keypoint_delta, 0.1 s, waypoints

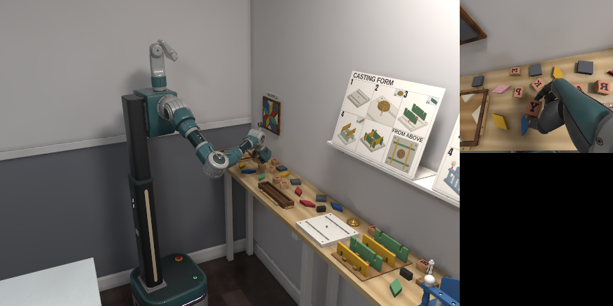R 138 778 1957, -39 68 62, 90 44 9, 22, tips 15 21 124, 16 71 125, 6 44 63, -10 42 56, -22 42 51. Base. Camera 882, -1 36 93, 100 2 0

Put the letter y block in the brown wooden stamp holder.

R521496412507516486482498491t501511498i501489498m500500500r499501499l500500500 B500500500
